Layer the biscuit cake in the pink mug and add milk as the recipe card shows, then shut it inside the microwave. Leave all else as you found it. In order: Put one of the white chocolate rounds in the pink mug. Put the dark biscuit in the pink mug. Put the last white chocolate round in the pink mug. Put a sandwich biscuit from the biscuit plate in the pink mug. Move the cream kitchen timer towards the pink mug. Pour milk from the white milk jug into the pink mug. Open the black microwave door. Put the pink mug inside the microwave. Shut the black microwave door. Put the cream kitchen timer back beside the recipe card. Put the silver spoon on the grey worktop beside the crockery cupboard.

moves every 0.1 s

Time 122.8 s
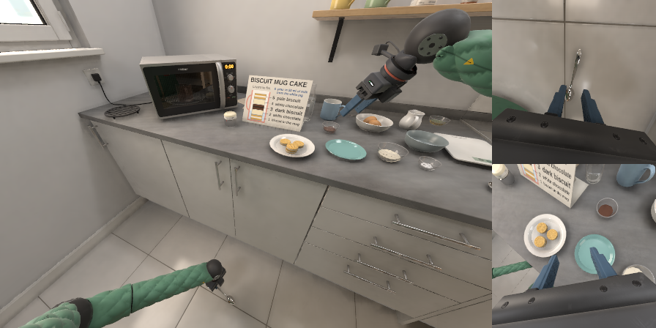C538 R584548378479587545591500542060e686544278 L459783329500600500558500581030e368663271 E499538

hold
hold
L501500500
L502500501
hold
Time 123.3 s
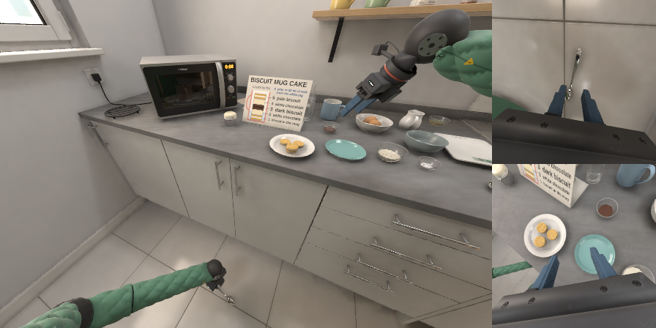C538 R584548378479587545591500542060e686544278 L459783329500600500558500581030e369663271 E499538

hold
hold
L496510502
L492523505
L489536507
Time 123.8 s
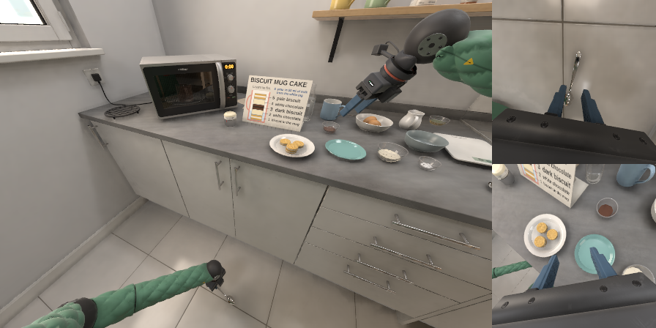C538 R584548378479587545591500542060e686544278 L458790330500600500558500581030e371664272 E499538

L488540508500499500500e520509507
L489539507
L492533506
L496529502
L498524501
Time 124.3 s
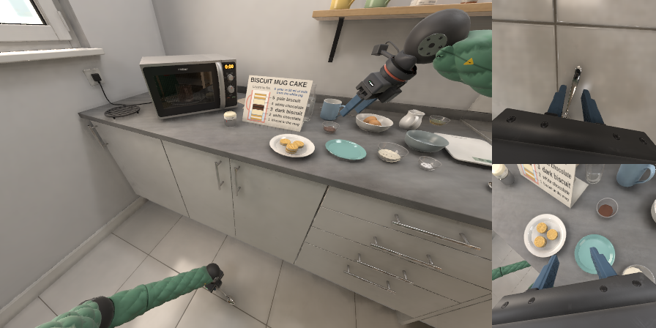C538 R584548378479587545591500542060e686544278 L453807333500600500557501582030e380669274 E499538

L500518500
L500511500
L500508500
L500507500
hold
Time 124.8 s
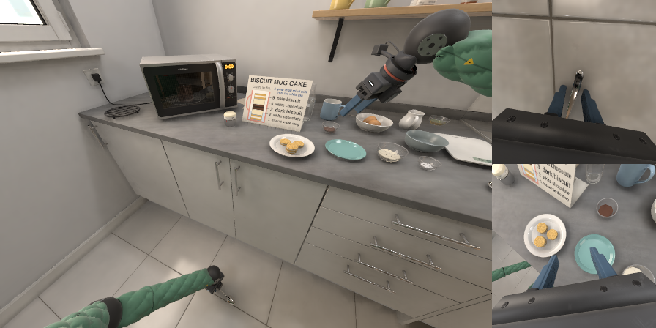C538 R584548378479587545591500542060e686544278 L453815333500600500557500582030e386672274 E499538

hold
hold
L501499500500500500470
hold
L500499500
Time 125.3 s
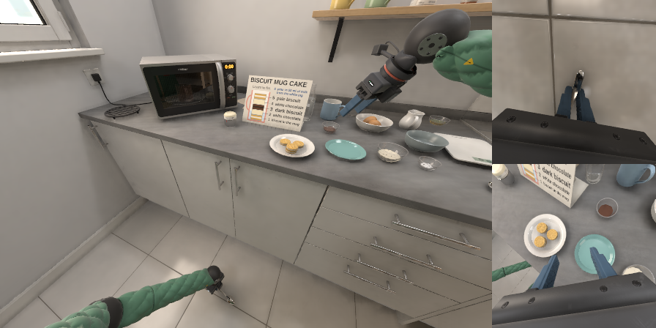C538 R584548378479587545591500542060e686544278 L454815333500600500557500582011e386672274 E499538

hold
hold
hold
L500489500
L500479500
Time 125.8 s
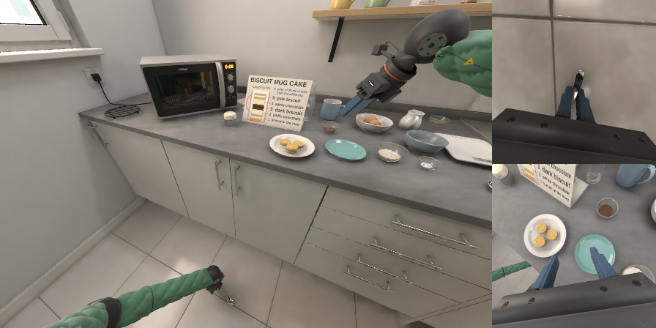C538 R584549378479587545591500542060e686544278 L453812333500600500557500582010e385671273 E499538

L499471501
L500467501e479489502
L498457501e473485503
L499450501e471483502
L498444502e470481501
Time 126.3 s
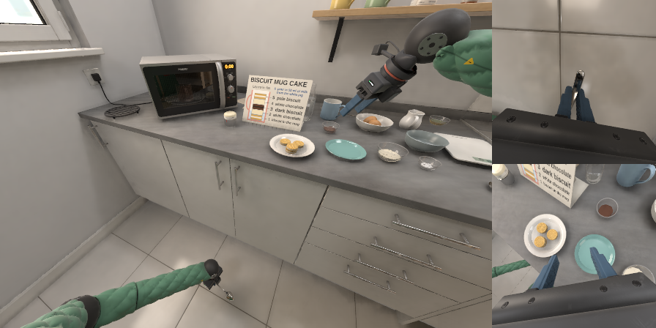C538 R584548378479587545591500542060e686544278 L453791333499600500557500582010e372664273 E499538

L498443502e472481502
L497442502e473480502
L497443502e475480502
L497442502499500498500e476480502
L498443501498499496500e476480502
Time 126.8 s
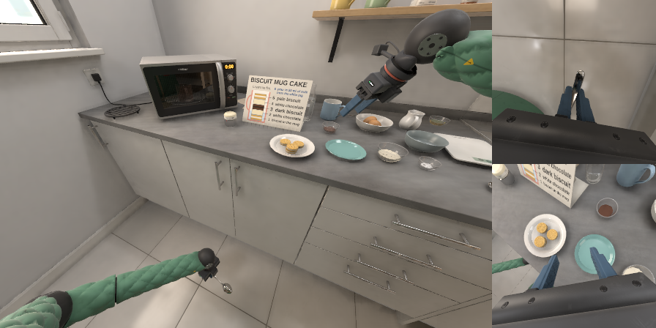C538 R584548378479587545591500542060e687544278 L452765334500600500557500582010e357654273 E499538

L498442501497498494500e476478502
L499443500496498493500e477478502
L498441501495498492500
L498442501495498491500
L499443501495498490500
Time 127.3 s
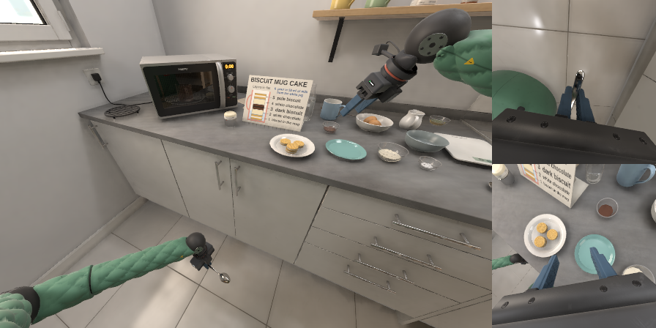C538 R584548378479587545591500542060e687544278 L451732335514599493554498584010e344642273 E499538

L499442501495498490500
L498442501495498490500e481475502
L498441502494497490500
L498442502494497490500
L498440503494497490500
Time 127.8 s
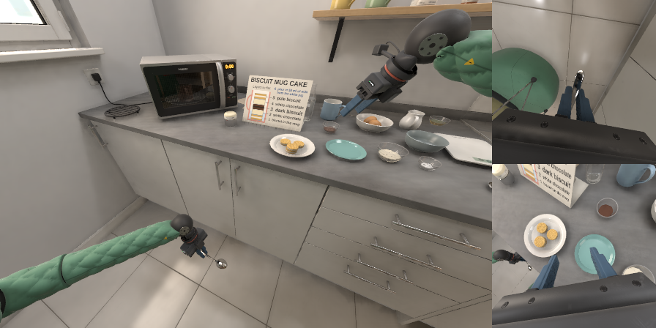C538 R584548378479587545591500542060e687544278 L450702336531594485549497587010e333629272 E499538

L498443502495498490500
L498441503495498489500
L498441504495498489500
L498442504495497490500e489479502
L499441504494497490500e489479503
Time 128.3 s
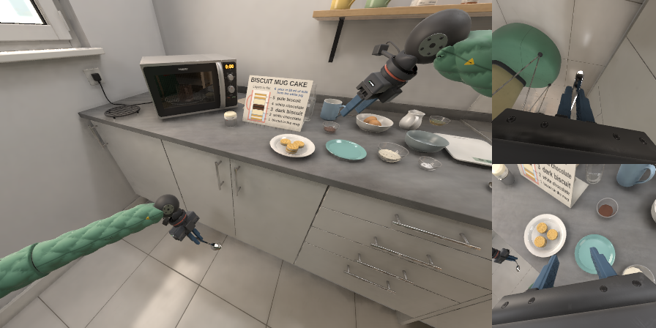C538 R584548378479587545591500542060e687544278 L450672338548585479545497589010e326618271 E499538

L498440506494497489500
L499442506494498489500
R497497499 L498440507495497489500
R488492504501498502500 L499441507495497489500
R477486509501495504496 L499441507494497489500
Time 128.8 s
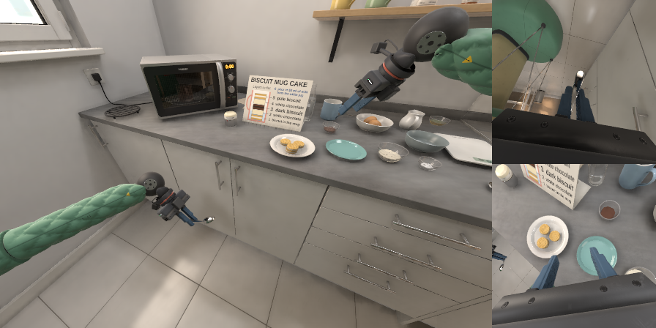C538 R582547380476586546590501544060e686544279 L449642342564573475540497592010e321608271 E499538

R468480513501493506500 L499440509494498488500
R463477515502492507500 L499440510494497488500
R461476516502492508500 L500442510494497488500
R461475516502492508496 L500441511494497488500
R462475516502493508500 L500442512494497488500
